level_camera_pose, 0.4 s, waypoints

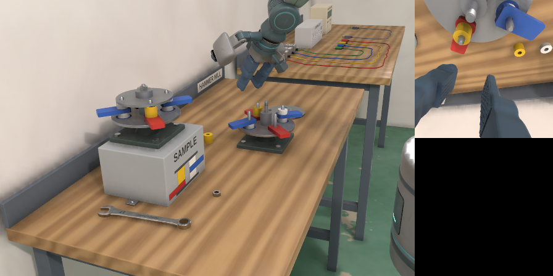R 85 366 1244, -37 83 42, -84 -11 -53, 37. Camera 530, -2 39 92, 100 4 0
R521591561463583542416489447037

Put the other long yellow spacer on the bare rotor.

R502601561494586551400495496037
